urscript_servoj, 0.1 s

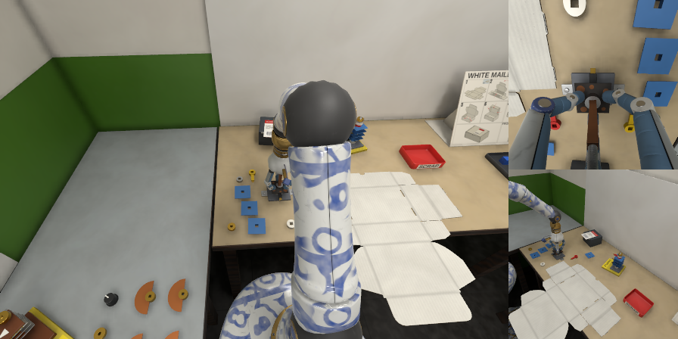R joints 4 29 -9 105 6 46 -65, 505 -88 53, 0 0 -100, 66 75 0, 32, tips 0 -23 147, 21 12 146, -21 12 147. Torso joints 487. Base. Head -15 47. Camera 17 131 691, 66 -17 -73, -26 -97 0
servoj([0.0733, 0.5137, -0.1537, 1.8330, 0.1037, 0.8014, -1.1329])
rq_move(198)
set_thumb([0.000, -0.023, 0.147])
set_index([0.021, 0.012, 0.146])
set_middle([-0.021, 0.012, 0.147])
set_torso([0.487])
set_base([0.000, 0.000, 0.0000])
set_head([-0.2584, 0.8218])

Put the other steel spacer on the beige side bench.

servoj([0.0735, 0.5162, -0.1533, 1.8333, 0.1043, 0.7997, -1.1332])
rq_move(213)
set_thumb([0.000, -0.019, 0.147])
set_index([0.017, 0.010, 0.146])
set_middle([-0.017, 0.010, 0.147])
